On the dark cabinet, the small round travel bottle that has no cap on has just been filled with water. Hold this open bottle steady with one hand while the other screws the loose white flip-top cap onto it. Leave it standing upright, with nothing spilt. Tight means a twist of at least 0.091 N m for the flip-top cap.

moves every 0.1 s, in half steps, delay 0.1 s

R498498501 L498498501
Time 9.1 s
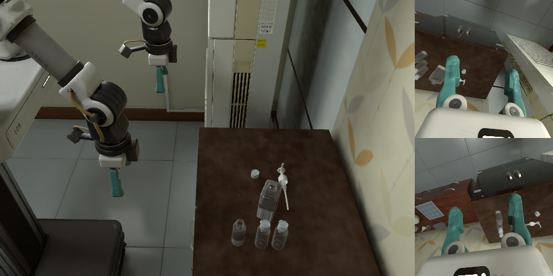C543 R457650375500600500501500600072e399545387 L472640452500600500501500600072e405549469

R498502501 L498502501
R498510501e502512499 L498510501e502512499
R498522501e500526500 L498522501e500526500
R497534499e498538501 L497534499e500540500
R497544499e501546502 L497544499e503546501
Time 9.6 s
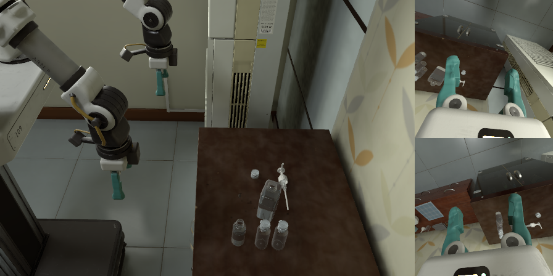C543 R457653375500600500501500600072e399548387 L472644452500600500501500600072e406552469

R497554502e507550500 L497554502e504550499
R497552502e506550498 L497554502e504548499
R498550501e506548498 L498552501e504548499
R497542499e502546499 L498542501e502546499
R497542499e501546502 L498540501e500546500
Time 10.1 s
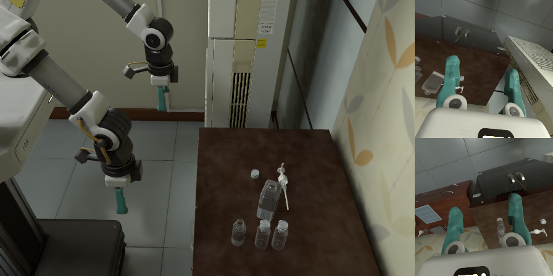C543 R457666375500600500501500600072e400559387 L472657452500600500501500600072e406563469

R498542501e500546500 L497542499e500546500
R498544501e503546501 L497544499e503546501
R498542501e502544499 L498542501e502544499
R498542501e503544501 L498542501e502544499
R498540501e500544500 L498540501e500544500
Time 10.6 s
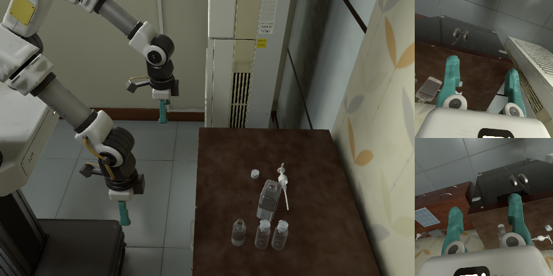C543 R457677375500600500501500600072e400571387 L472668452500600500501500600072e406574469

R498540501e500544500 L498540501e500544500
R498542501e500544500 L498542501e501544502
R497542499e500544500 L497542499e501544502
R497542499e500546500 L498542501e500546500
R498542501e500546500 L498542501e500546500
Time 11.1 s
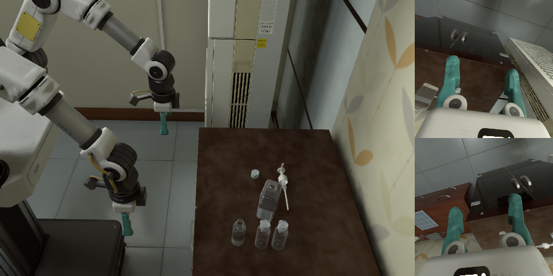C543 R457688375500600500501500600072e400582387 L472679452500600500501500600072e406585469

R498542501e500546500 L498542501e500546500
R498536501e498544501 L498536501e498544501
R498524501e494536502 L498524501e496536501
R498512501 L497512499
hold
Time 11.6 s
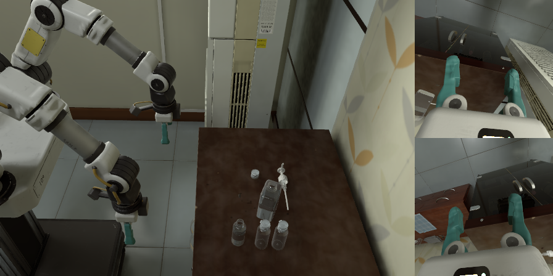C543 R457697375500600500501500600072e399592387 L472688452500600500501500600072e406596469

hold
hold
hold
hold
R500498500501494497486 L503500501499494498478
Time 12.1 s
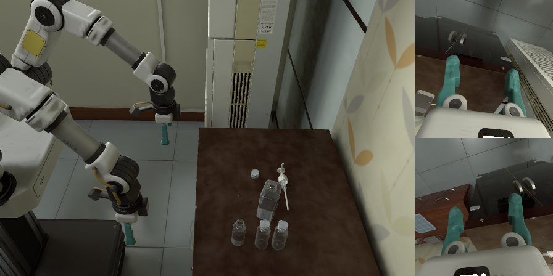C543 R457697375500600500501500600072e399593387 L472688452500600500501500600072e405597469

R503498501499488496500 L512500499499484496500
R510500500498476490500 L525502495498470490500
R517500500497462485500 L538504491495456486500
R527500501497446478500 L555504488490438482500
R534500500493434473500 L569504486487424478500
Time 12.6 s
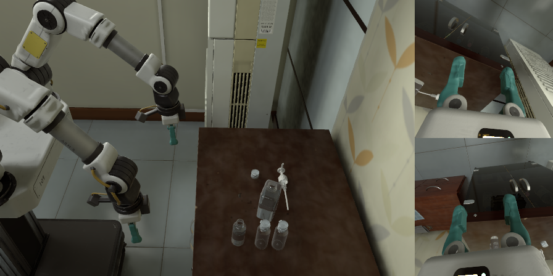C543 R460697375508600500481502598058e399593386 L478689451507600499478503597050e407598468

R542500500487422468500 L581506483480412475500
R549500500482414464500 L587508481475406474500
R553500500477408460500 L591510481469402473500
R558500499471406459500 L590510479465402473500
R558500499465408456500 L588510480458404475500
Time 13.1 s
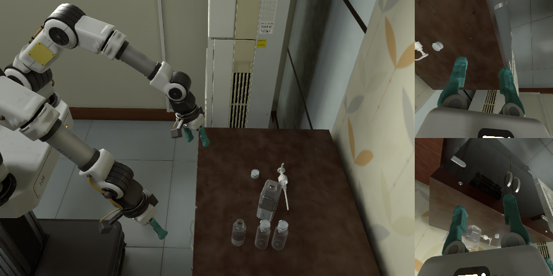C543 R472698375536593502426527561058e398593381 L499691446530595493419529552050e413605462

R560500499459410455500 L587512481454406476500
R559500501454414454500 L581514483450410477500
R559500501450416452500 L579514484442410477500
R557502502447420452500 L575516485438412477500
R557502502443426449500 L569516486435416480500
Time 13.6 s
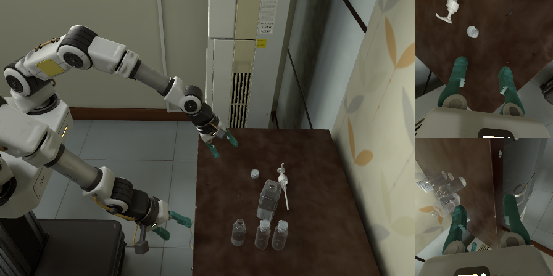C543 R487698374565575508427565481058e402598368 L520695441554583488419547464050e421616456

R554504504437430448500e544538496 L560518488434424482500
R551504503434434446500e548542503 L550518492435432484500
R546508502431442446500e551546506 L540516494441442485500
R541508503432450447500 L529514497448454488500
R537510504436458450500 L522512497456464489500
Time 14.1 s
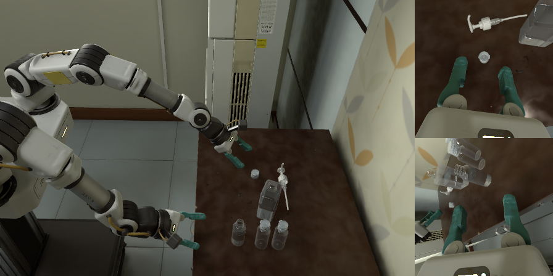C543 R500700375586548516485555418058e412607367 L534699438572568485463519409050e426628455

R531510506442464455500 L516512499465472492500
R522510504448472460500 L512510499479484495500
R517508503456480465500e537542525 L507510500491492497500
R513508505465486471500e534536535 L503504501
R512508506472490478500e530534536
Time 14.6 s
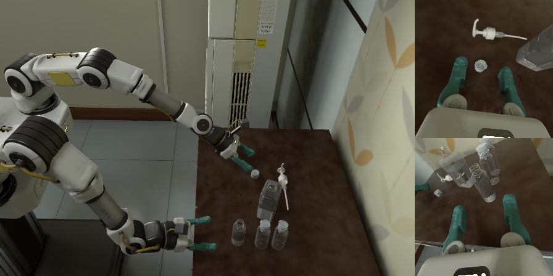C543 R507703375594526523521511403058e422618370 L537703438577562484480500402050e429633458

R509508503484494487500e521528527
R508506502e514518520
R504504502
hold
hold
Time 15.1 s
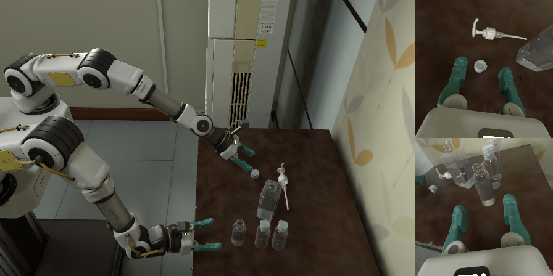C543 R510705376595521524525500403058e427624376 L537703437577562484480500402050e429633457

hold
hold
hold
R497496502 L495496503
hold
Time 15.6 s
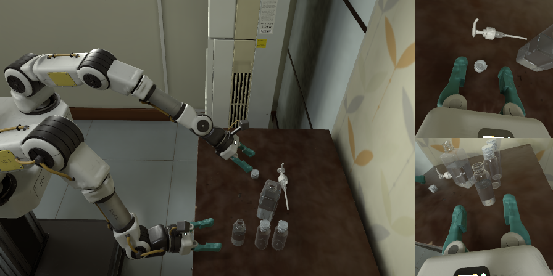C543 R509705376595521524525500403058e427624376 L537703437577562484480500402050e429633457

R497496502
hold
hold
R508502502 L504502502
R521508505e513522515 L513508501
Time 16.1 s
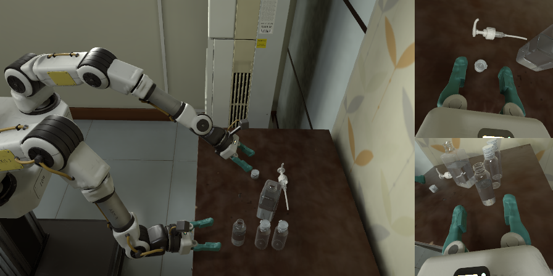C543 R509705376595521524525500403058e426623376 L537703438577562484480500402050e429633458

R537514508e519534528 L519520499
R548518513e521542534 L521530495
R554514514e519542531 L517534496
R552510515 L510534498
R546504514 L503530501
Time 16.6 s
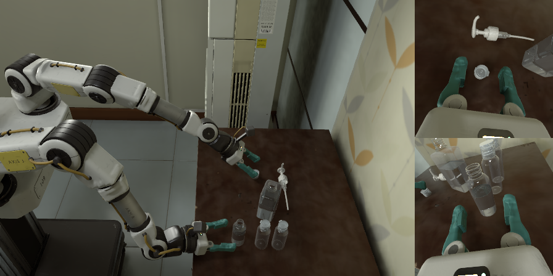C543 R521709378595521525525500403058e430631382 L542709437577562484480500402050e431644455

R535502512 L498526501
R525498507 L497518502
R513498505 L497510502
R505498504 L497504502
hold
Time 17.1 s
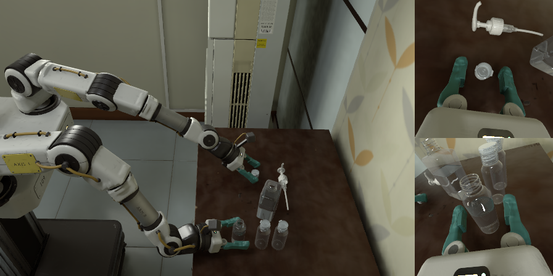C543 R528709380595521524525500403058e432636384 L543715437577562484480500402050e431651456

hold
R498498501500500500467 L497496502500502500468
hold
hold
R497496499
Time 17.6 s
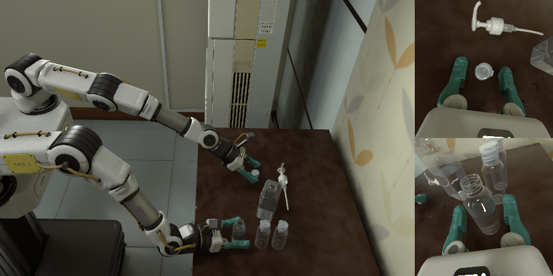C543 R528709380595521524525500403050e432637384 L543715437577562484479500402044e432651456

hold
R498496501499500498493
R498498501
hold
L497498502500500500490
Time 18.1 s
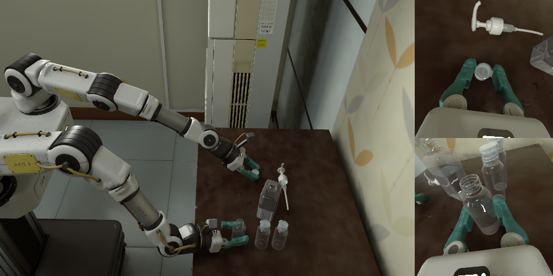C543 R528709380595521524525500403028e432637384 L543715437577562484479500402024e432651456

hold
hold
hold
hold
hold
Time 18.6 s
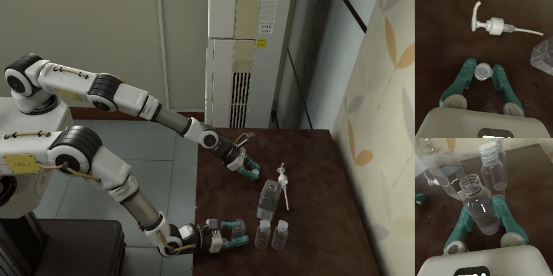C543 R528709380595520524525500403028e432637384 L543715437577562484479500402024e432651456

hold
R497494502 L495494503
R495490503 L495490503
R490484507 L494482502
R485480510 L494476502
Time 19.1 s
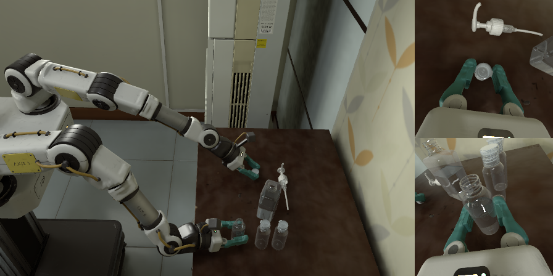C543 R528709380595521524525500403028e432636384 L543714437577562484479500402024e432650456

R481478515500496500500 L492466503
R475482520500490500500 L491460504
R468484527500484500500 L485452503500504500500
R461486535500480500500 L476448504500508500500
R452488543500478500500 L465446505500516500500
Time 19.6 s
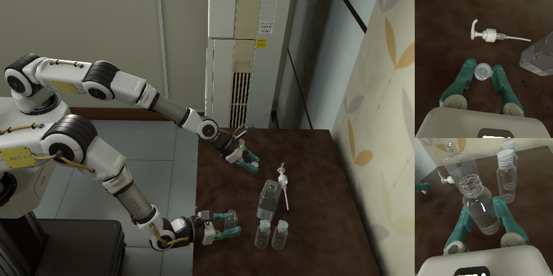C543 R522705385593521531532500405028e431630385 L541705437577562483478500403024e431641456

R443488552500478500500 L452448504498520501500
R437492561500476500500 L442454504498524501500
R432496567500476500500 L435462504498526501500
R428498572500476500500 L429470503500526500500
R426502573500476500500e492482513 L426478503500524500500
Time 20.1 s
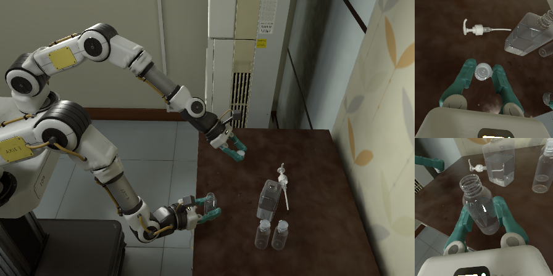C543 R507703399585521548549500413028e428624388 L528694438573562469461500408024e428622474

R428504575500476500500e494488512 L425484504498522501500
R429506576502476499500 L423488505498522501500
R430510578500476500500 L423492505498522501500
R431512580500476500500 L423496505498522501500
R434514577500476500500 L423498505498520501500
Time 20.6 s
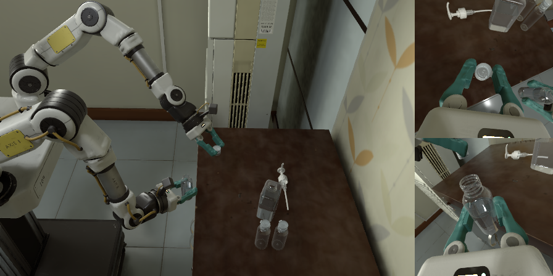C543 R490705417575521563565500424028e426620392 L510691438566562457445500417024e422615495

R439514574500476500500e501510533 L423498505500520500500
R446516566500478500500e500514549 L425500504500520500500
R452516560500480500500e498520564 L425504504498522501500
R459518553500482500500e497522563 L427506504498522501500
R464516547500482500500e496522554 L430506505498520501500
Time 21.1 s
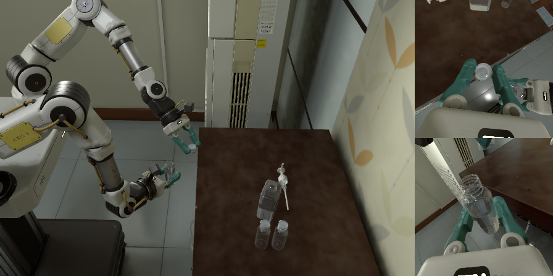C543 R477709434561521576578500437028e426622403 L491691440557561446431500428024e414614510

R470516541500482500500 L435508504500520500500
R474516533500484500500 L438508502500520500500
R479516526500488500500 L444508500498518501500
R483514521500492500500 L450508501498518501500
R487514516 L458510502498518501500
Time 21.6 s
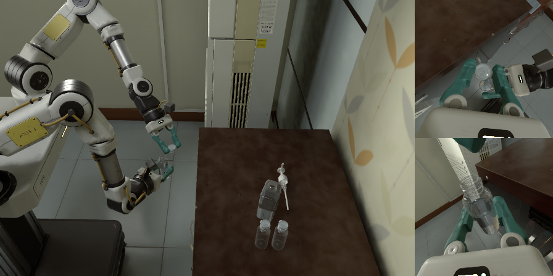C543 R471714443551521583585500448028e425626411 L476693440548561437420500439024e408616519

R491514511500498500500e500518517 L462510502500518500500
R495512506e498518521 L468512500500514500500
R497508502e496516519 L476512500500512500500
Re498508511 L483510500
L487510499
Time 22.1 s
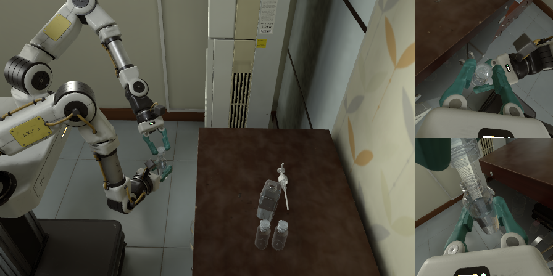C543 R469717446550521584586500449028e425630415 L469696441540561431413500450024e405618524

L492508498501500502500
L497506499
hold
L497500499
hold
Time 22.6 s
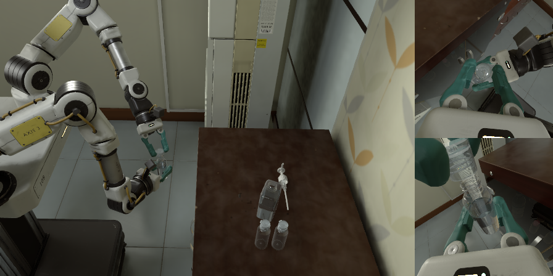C543 R469717446550521584586500449028e425630416 L468698441539562431413500451024e406619524

hold
L499498498
hold
hold
R498500497 L499498496
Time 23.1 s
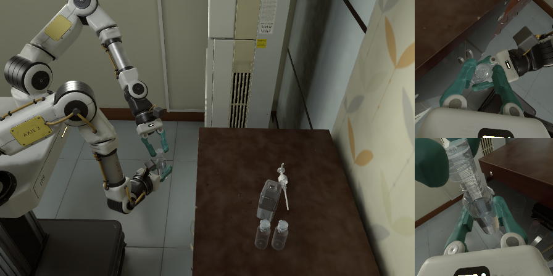C543 R469717446550521584586500449028e425630416 L467698441539562431413500451024e406619525

hold
hold
R499498498 L499498498
hold
hold
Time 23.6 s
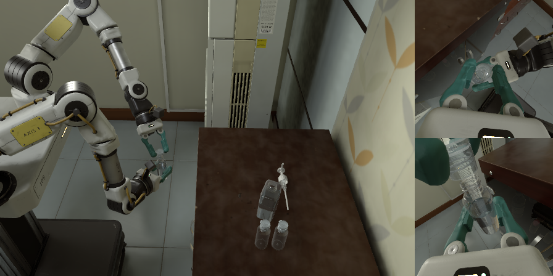C543 R469717445550521584586500449028e425630416 L468698441539562431413500451024e406619524

L499500498
L501504497
L501506497
L499506498
L497506499
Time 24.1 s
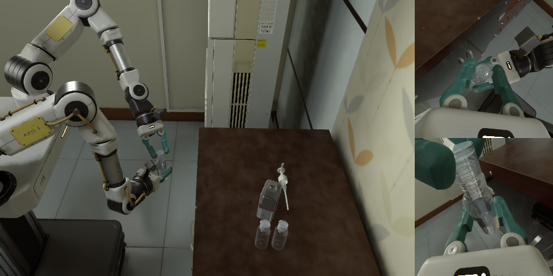C543 R469717445550521584586500449028e425630416 L468699441539562431413500451024e407620524

L497508499
L499508498
L499508498
L499506498
L497504499
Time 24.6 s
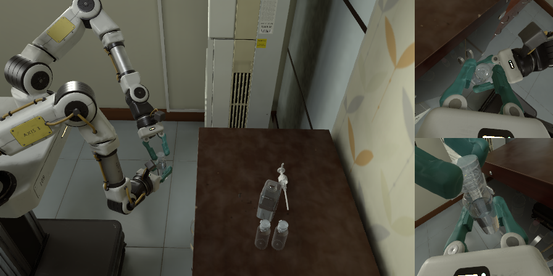C543 R469717445550521584586500449028e425630416 L468701441539562431413500451024e408622525

L497504499
L497504499
hold
L499498498
hold
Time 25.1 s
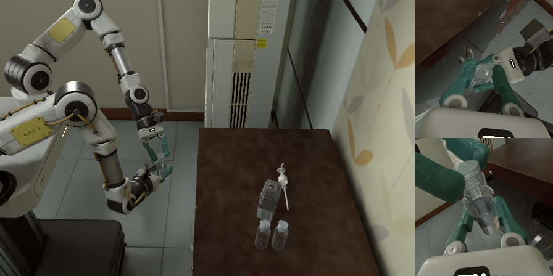C543 R469717445550522584586500449028e425630416 L468702441539561431413500451024e408624525

hold
hold
hold
hold
L498498497500500500515
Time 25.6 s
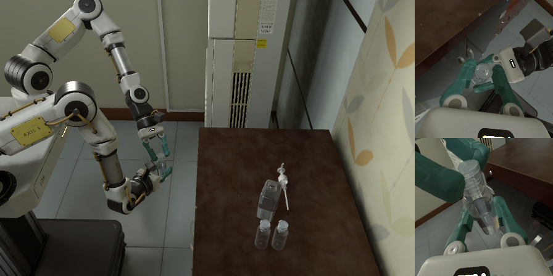C543 R469717445550521584586500449028e425630416 L468702441539562432413500451024e408623525

hold
hold
hold
hold
hold
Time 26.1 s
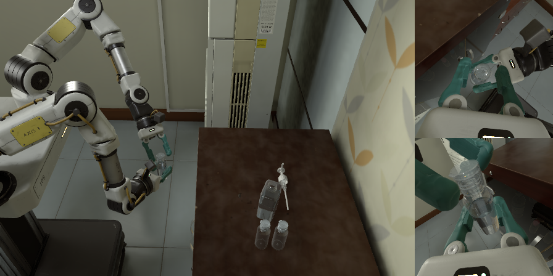C543 R469717445550521584586500449028e425630416 L468702440539562432413500451039e408623525

L497500499501500502500
L497500499507500503500
L497500499515502507500
L497502499526502513500
L497504499538504520500
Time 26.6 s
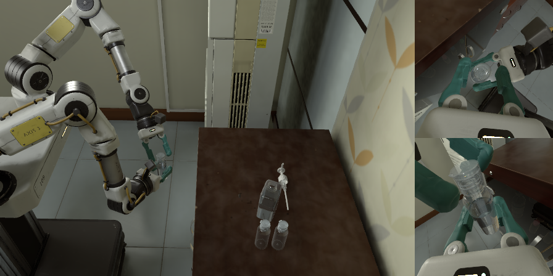C543 R469717446550521584586500449028e425630416 L468703441536567435413500451039e409619521

L497504499545504522500
L498500501548504523500
L498496501549502525500
L499494503549502525500
L498496504549504525500
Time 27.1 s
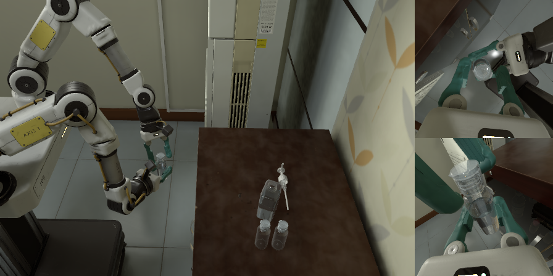C543 R469717445550521584586500449028e425630416 L468704441519592464411501454039e409599485

L496500505546504524500
L496502505541502520500
L496500505532502514500
L497500502522502511500
L497500502515502507500
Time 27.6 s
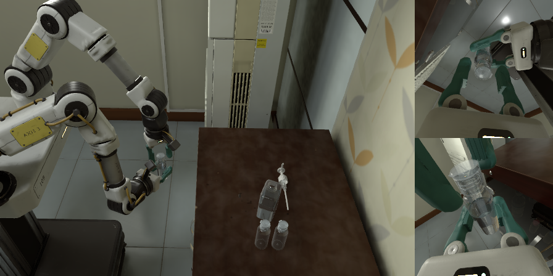C543 R469717445550521584586500449028e425630416 L467703441502600496410500457039e409601466

L497500502507500503500
hold
L498498501
hold
hold
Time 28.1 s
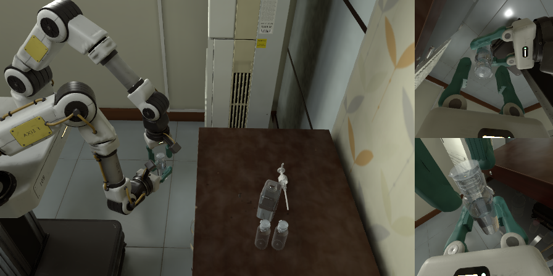C543 R469717445550521584586500449028e425630416 L467703442500600500410500457039e410602464

L499502498
L499504498500500500479
hold
L498500501
hold
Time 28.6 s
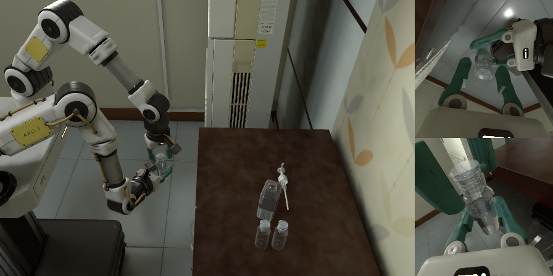C543 R469717445550521584586500449028e425630416 L467704441500600500410500457039e410602464

hold
hold
L497498499500502500500
L497498499500520500500
L497498499500542500500
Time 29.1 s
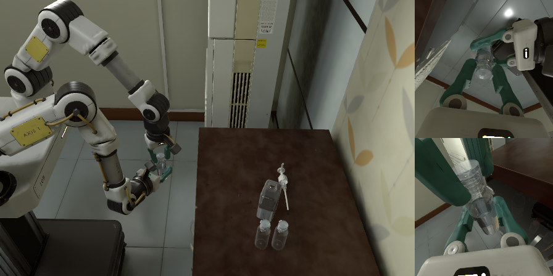C543 R469717445550521584586500449028e425630416 L467704442500600500409500458024e410602464

L498498501500572500490e510504522
L498498501500594500500
L498498501500610500500
L497498499500616500500
L499498498500618500500
